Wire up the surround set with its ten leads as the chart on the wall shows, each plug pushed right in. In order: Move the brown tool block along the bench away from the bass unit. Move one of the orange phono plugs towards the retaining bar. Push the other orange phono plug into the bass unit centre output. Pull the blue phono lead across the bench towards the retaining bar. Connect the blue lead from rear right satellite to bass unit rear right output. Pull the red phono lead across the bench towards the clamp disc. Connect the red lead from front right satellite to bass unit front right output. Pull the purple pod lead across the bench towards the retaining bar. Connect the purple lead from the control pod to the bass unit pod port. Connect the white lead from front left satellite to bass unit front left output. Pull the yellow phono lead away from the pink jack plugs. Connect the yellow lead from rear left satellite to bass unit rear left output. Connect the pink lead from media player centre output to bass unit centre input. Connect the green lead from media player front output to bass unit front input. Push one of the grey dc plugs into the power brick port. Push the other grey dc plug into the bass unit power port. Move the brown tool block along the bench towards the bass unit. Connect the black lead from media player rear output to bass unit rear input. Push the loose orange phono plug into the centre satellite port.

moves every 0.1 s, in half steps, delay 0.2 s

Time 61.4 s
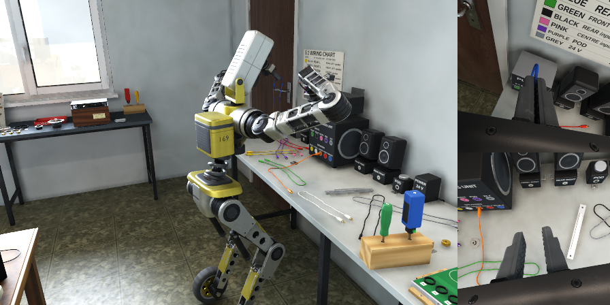C519 R607593631549582529550500413023e589566546 L577578820567565537549500413002e491570755

hold
hold
hold
hold
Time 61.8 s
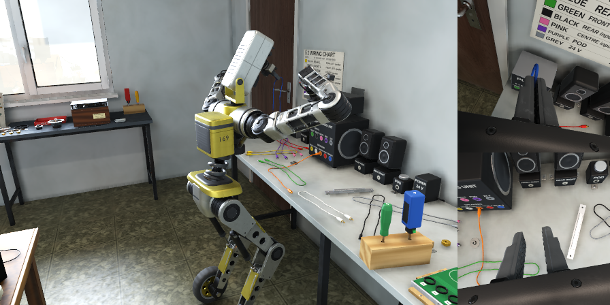C519 R607593631549582529550500413023e589566546 L577578820567565537549500413002e491570755

hold
hold
hold
hold
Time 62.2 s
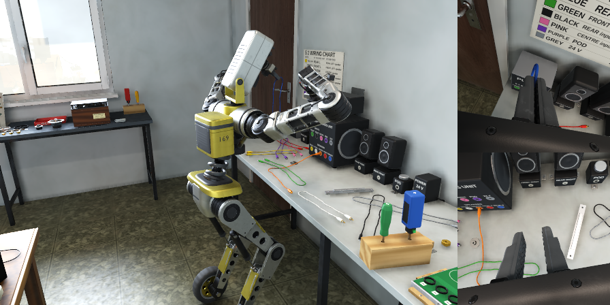C519 R607593631549582529550500413023e589566546 L577578820567565537549500413002e491570755

hold
L483500461500514500500
L465500420500526500500
L454496405500530500500
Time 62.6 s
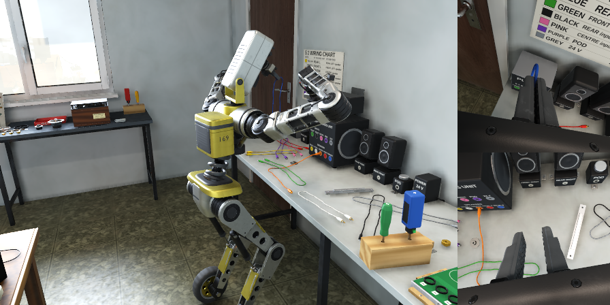C519 R607593631549582529550500413023e589566546 L577578819567565537548500412002e491570755

L458498403498532499500
L464500402497532501500
L466500401499532502500
L475500400500534500500e455514495
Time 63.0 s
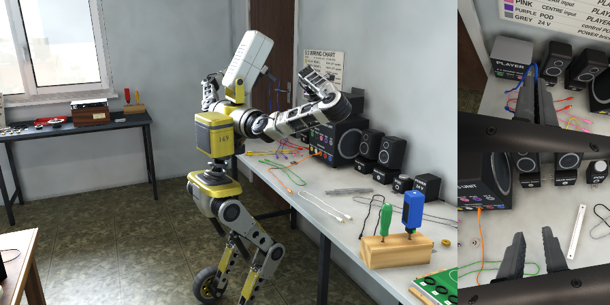C519 R607593631549582529550500414023e589566546 L568578799574564521527500404002e473575757

L486500398500534500500
L496500397499534502500
L506500397499534502500
L517500398498534499500
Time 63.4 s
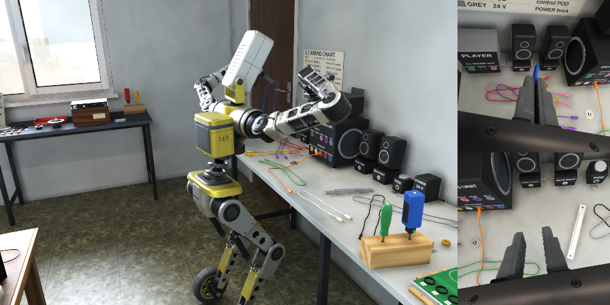C519 R607593631549582529550500413023e589565546 L564578777576564503503501400002e463579756

L528500400498534499500
L536500403500532500500
L541500406500530500500e533478501
L542500408500530500500e539476500
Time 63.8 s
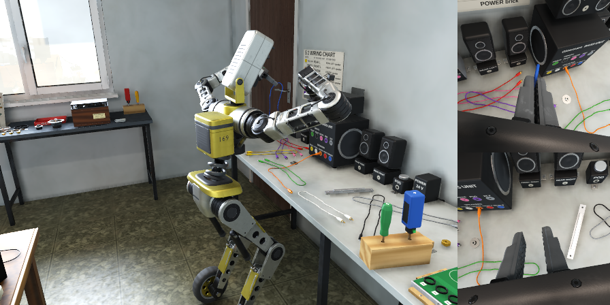C519 R607593631549582529550500413023e589565546 L568578755575564483478500402002e464579756

L542498408500530500500e546478500
L542500408500530500500e552480499
L542500408498530499500e558480497
L542500408498530499500e562482494
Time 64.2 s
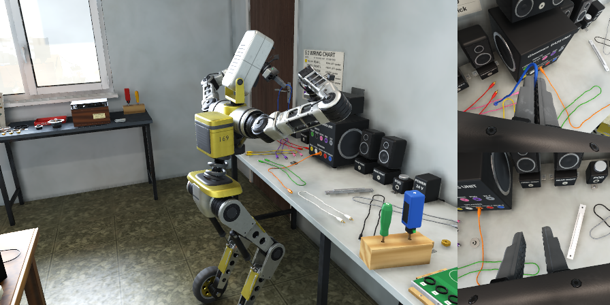C519 R607593631549582529550500413023e589565546 L577578734569565467456500410002e473574757

L542498408500530500500e567482491
L542498408500530500500e571482486
L542500408500530500500e573484482
L542500408498530499500e576488478
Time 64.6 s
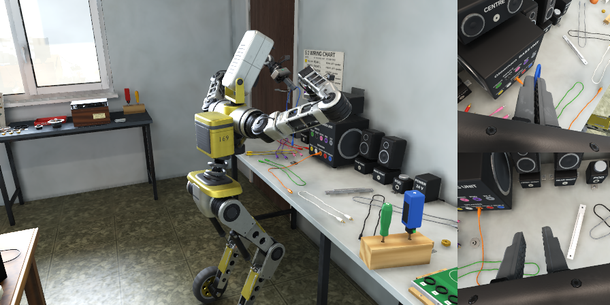C519 R607593631549582529550500413023e589565546 L586578714559565452437500422002e487570755

L539500413498528499500
L523500446500516500500
L507498483
hold
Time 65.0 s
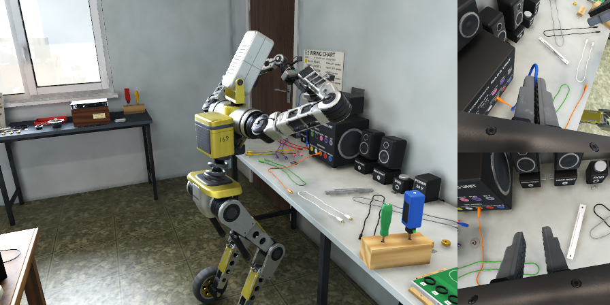C519 R607593631549582529550500413023e589566546 L595578694547565440422500438002e503567750

hold
hold
B500500496
B500500485
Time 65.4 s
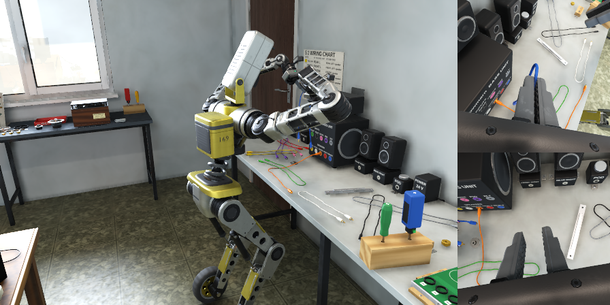C519 R607593631549582529550500413023e589566546 L595578694547565440422500438002e505567750

L500500500500502500500 B500500469
R499500497 L502500497 B500500454
B500500442
R499500497 B500500435
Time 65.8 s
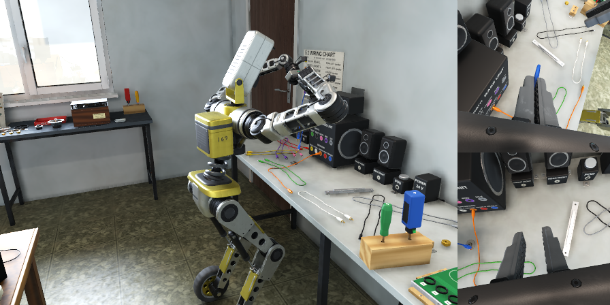C519 R607593624551582525544500410023e585566542 L599578688543564437417500444002e511567749

B500500434
B500500438
L500500500 B500500446
B500500459
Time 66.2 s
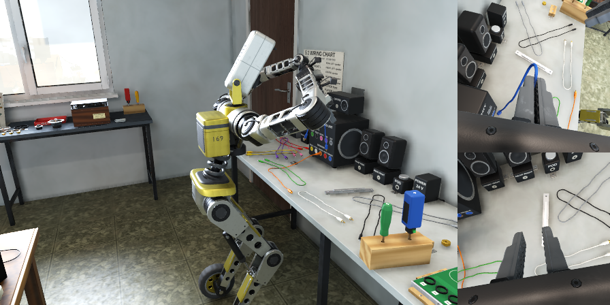C519 R603593603555582515526500404023e567566527 L608578666530565430408500461002e533567744

B500500475
R501500503 L499500502
R502500504 L499500504
hold
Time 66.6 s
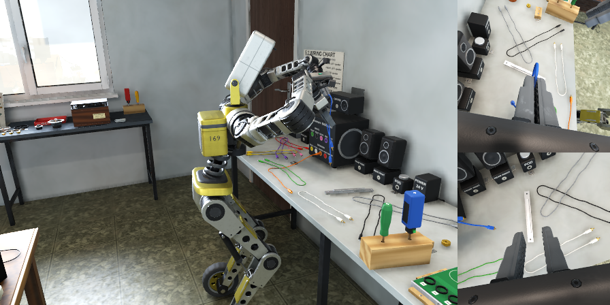C519 R600593591556582509516500401023e553566519 L611578654522565427404500471002e548567738

hold
hold
hold
hold
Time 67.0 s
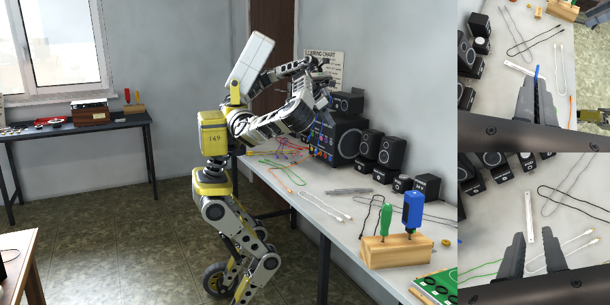C519 R600593592556582509516500401023e553566519 L611578655522565427404500471002e547567739

hold
L532506500
L563514497
L576520496
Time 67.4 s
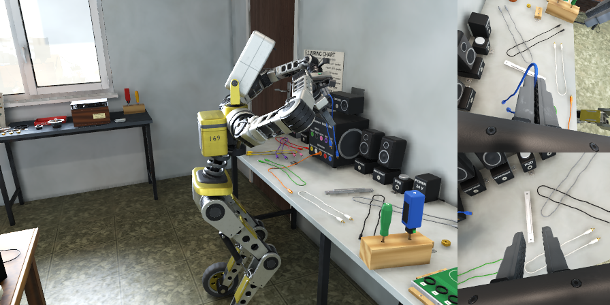C519 R600593592556582509516500401023e553566519 L612578655522564427404500471002e547567739

L574518498
L573518500
L570522497
L551538494
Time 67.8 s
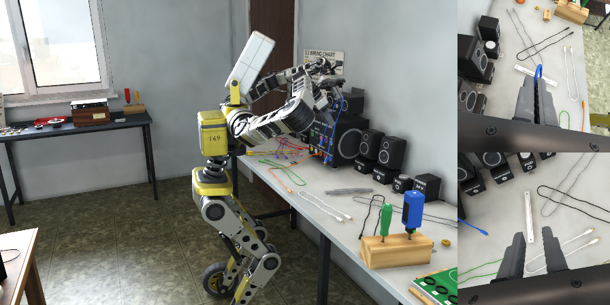C519 R600593592556582509516500401023e553566519 L628582654522565427404500471002e556569730

L526552494503498499500
L499560494504498501500
L480564491504500501500
L463564487506500502500e483510532
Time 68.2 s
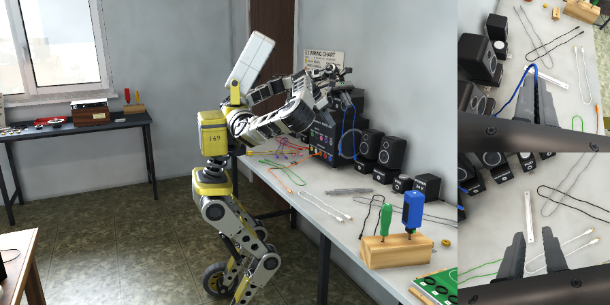C519 R600593592556582509516500401023e553566519 L637591653522566428404500471002e563574723

L451562483506500502500e481502531
L439556479508500503500
L430554478509500504500
L423550474509500504500
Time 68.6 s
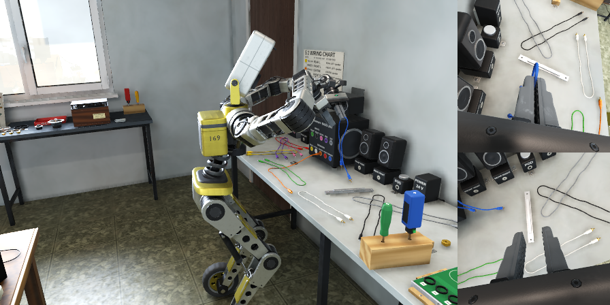C519 R600593592556582509516500401023e553566519 L628605650522569431404500471002e560576729

L422550472508500503500
L422550472508500503500
L422552472509502504500
L422554472509502504500
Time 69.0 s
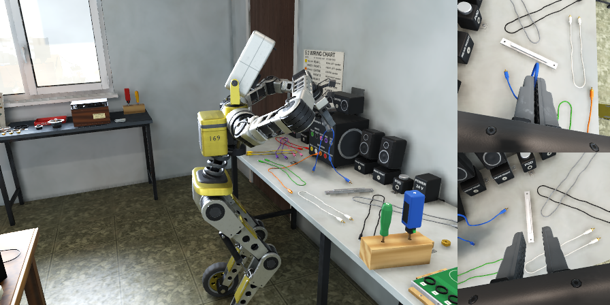C519 R600593592556582509516500401023e553566519 L612616644520574436405500470002e555575735

L425558475510500502500e498478492
L431564477510500502500e505474482
L436570477509500504500e513480475
L442574479509500504500e520488468
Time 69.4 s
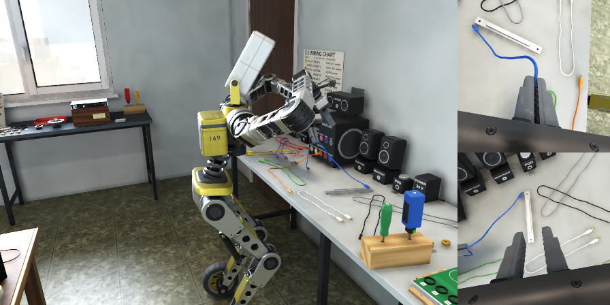C519 R600593592556582509516500401023e553566519 L595629638519579441404501470002e554572735

L445576481509500504500e526490459
L446578480509500504500
L448578481508500503500
L451574483508500503500
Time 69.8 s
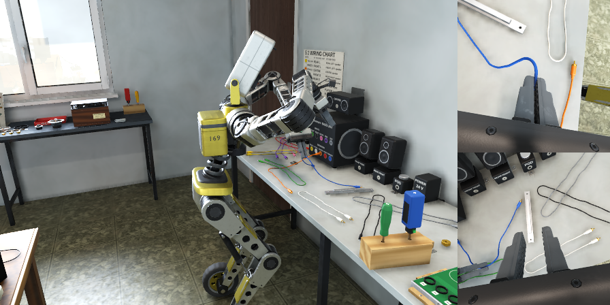C519 R600593592556582509516500401023e553566519 L582645634516583447404500471002e558568727

L456568486508500503500
L463564487506500502500
L468560487506500502500e524556475
L471554489506498502500e520550475
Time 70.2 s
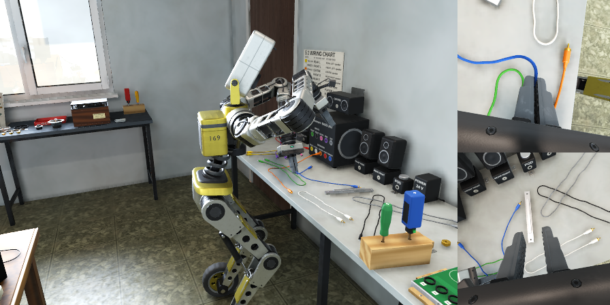C519 R600593592556582509516500401023e553566519 L572661630514586452404500471002e565575719

L476546493504498501500e514548480
L486528495e508528488
Le502508497
hold
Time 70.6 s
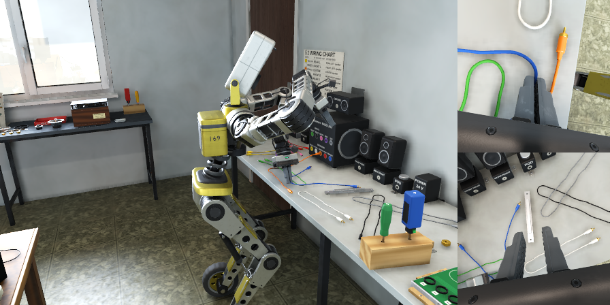C519 R600593592556582509516500401023e553566519 L566672628514588455405500470002e570587715

L500498500
hold
hold
L500500500500500500532
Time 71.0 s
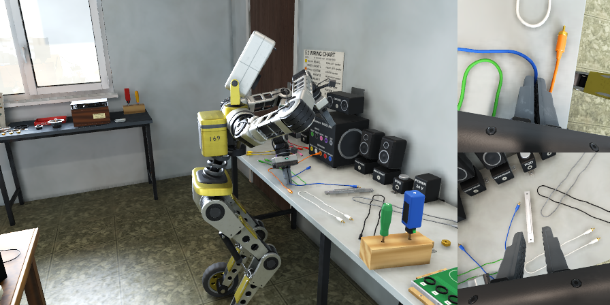C519 R600593592556582509516500401023e553566519 L565673628514588455405500470002e570588714

hold
hold
hold
L499496502
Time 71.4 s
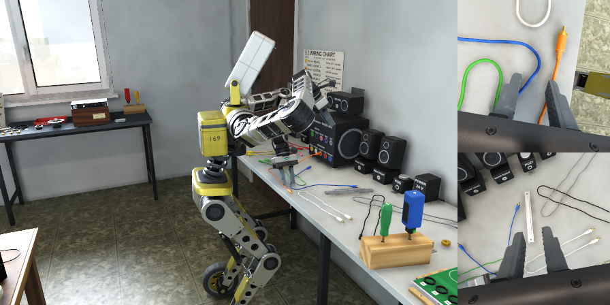C519 R600593592556582509516500401023e553566519 L565673628514588455405500470034e570588714

L496470517
L492438533
L489422541e463418543
L485424539
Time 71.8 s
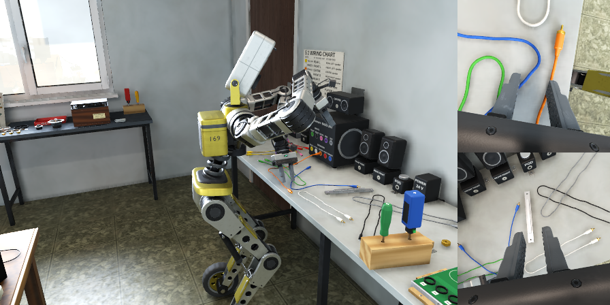C519 R600593592556582509516500401023e553566519 L565668630514588455405500470034e569586716

L491452523
L497484508
hold
hold
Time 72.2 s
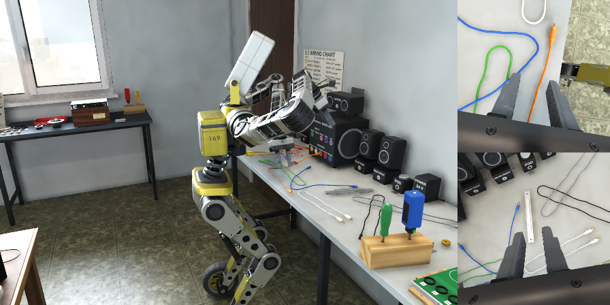C519 R600593592556582509516500401023e553566519 L563655637514588455405500470034e561571724

R506518509500504500500 L509500508500486500500
R515536517500508500500 L515500517498470499497
R518542520500510500500 L517502521498464499500
R516540519500510500500 L517502521498464499500e497518515
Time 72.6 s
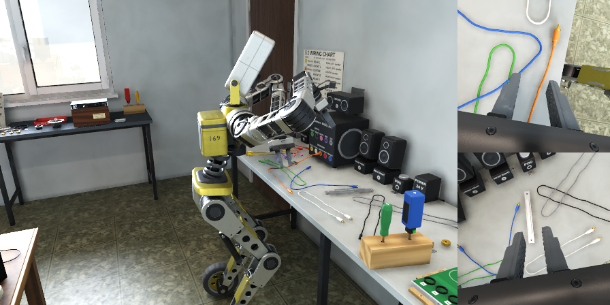C519 R601596593556582508514500401023e554565519 L564655638517588456407500463034e561572725

R516540519500510500500 L518502520498464499500e498516510
R518542520500510500500 L517502521498464499500e499518509
R518540520500510500500 L517502521498464499500
R516540519500508500500 L517502521498464499500
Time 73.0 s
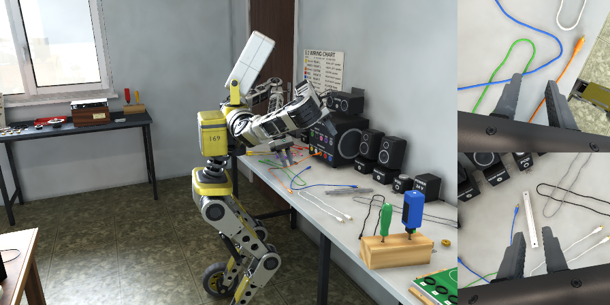C519 R605605597557582503506500400023e560564524 L567656643529587461420500439031e560576729

R516542519501508498500 L515502520498464499500
R518542520501510498500 L515500520499464497497
R518540520500510500500e528496534 L517502521499466497500e507508493
R516540519500510500500 L517502521498466499500
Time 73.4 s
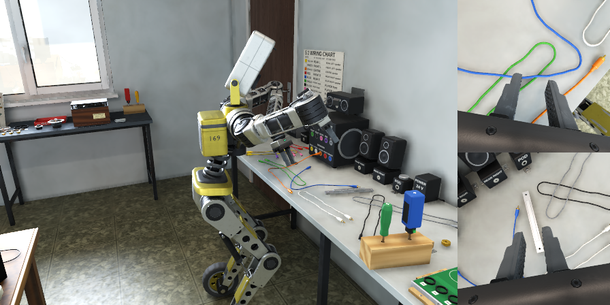C519 R609614602557582500499500400023e566564530 L571656647540586470440500420031e560581730

R516540519500510500500 L518500520499464497500
R518540520500510500500 L516502519501464498500
R516540519500508500500 L517502521501464498500
R515542520500508500500 L517502521498464499497e508504488
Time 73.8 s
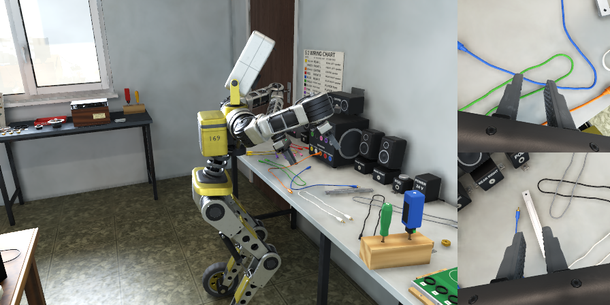C519 R612623606557582495491500400023e573564537 L575656652548586481464500407028e562583729

R515542520500510500500 L515500520499464497500
R518540520500510500500 L517502521501464498500
R516540519500510500500 L515502520501466498500
R516540519500510500500e521512536 L515502520499466497500
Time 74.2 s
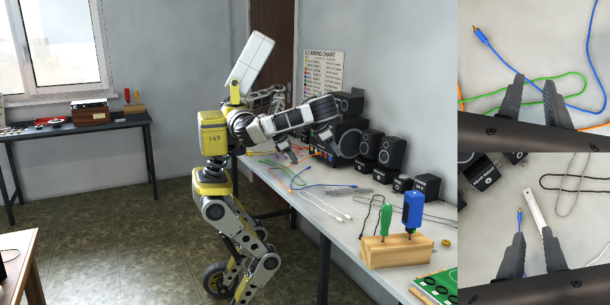C519 R616632610556582491484500401023e579567545 L578656657553585495490500400025e564585726

R516540519501508498500 L517500521499464497500
R516540519501508498500 L517500521501464498500
R518540520500510500500 L516502519501464498500
R518540520500510500500 L518502520501464498497e509502484
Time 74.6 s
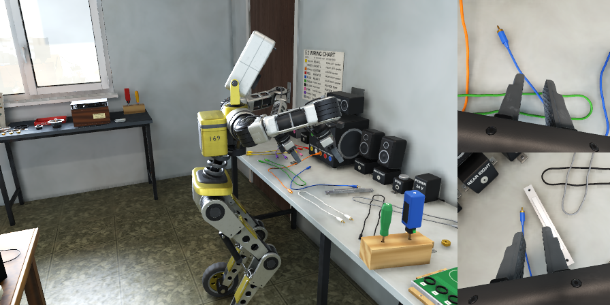C519 R620641614556582487477500403023e584570553 L582657661553584509518500402025e565588724

R516540519500510500500 L517502521501464498500
R515538517500508500500 L517500521501466498500
R513534516500508500500 L515502520501466498500
R513530514500506500500 L515502520501464498500
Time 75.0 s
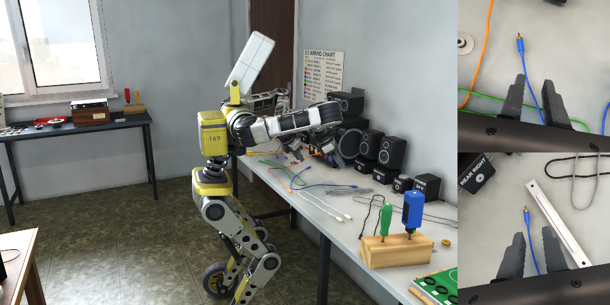C519 R624650619554582482469500405023e588576561 L586657666550583524544500410022e567589721

R511528512500506500500 L515502520501464498500
R511524512500506500500 L516500519502468497500
R506514509 L511500512501480498500
hold
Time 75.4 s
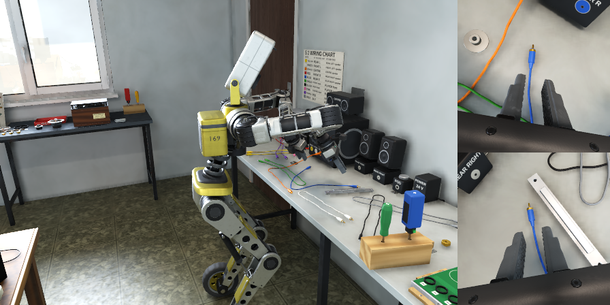C519 R626657622553582479465500406023e591581567 L589657670542582537566500425022e568591719

R500500500
hold
R504504498 L503504502
R520518492 L516520516
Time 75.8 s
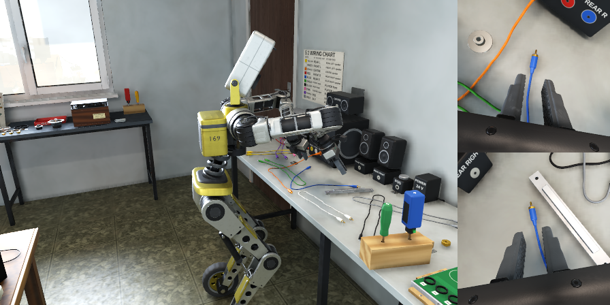C519 R627658622553582479464500407023e591582569 L590657671541582540570500429022e568592718

R539534486e502516497 L528536529
R543544484e503520499 L532544532
R536544486501498498500 L528544529
R527542489 L520542521
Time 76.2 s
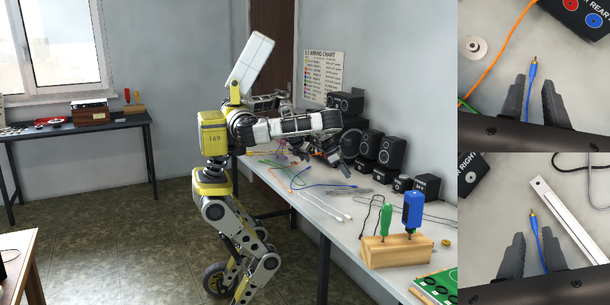C519 R633663620553582479464499407023e592584569 L594663675541582540570500429022e567594721

R517538493500500500500 L511540512
R507530497 L505530506
R502520501 L502520501e502502497
R500514500 L501512498e502500497
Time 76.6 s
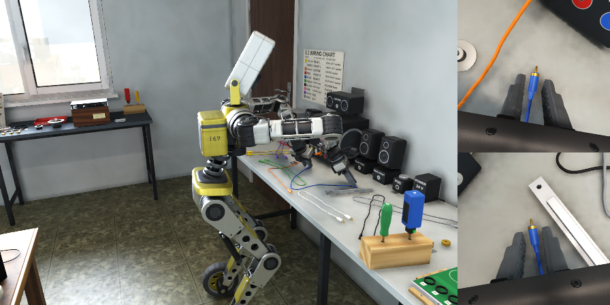C519 R638672618553582479464500407023e592590569 L598672679541582540570500429022e566598723

R500510500
L500502500
hold
R498510499502500501477 L500502500500500500478
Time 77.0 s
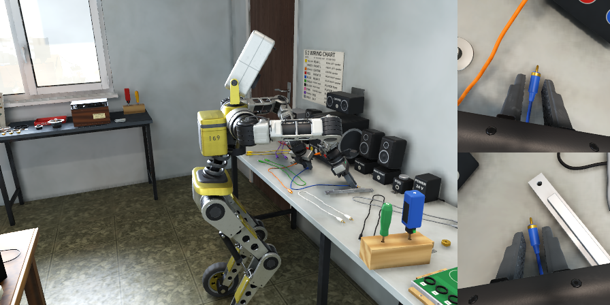C519 R638674618554582479464500407023e592592570 L598674679541582540570500429022e566599722

hold
R502510501
R502510501
hold
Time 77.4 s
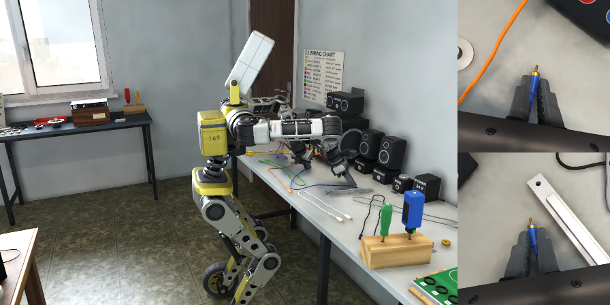C519 R638674618554582479464500407011e592592570 L598674679541582540570500429010e566599722

hold
R496476502501496503500 L498480496
R494444505501494503500 L497456493500502500500
R504426508500484500500 L501442496500508500500
R516434511498472499500e490454476 L506444495500512500500
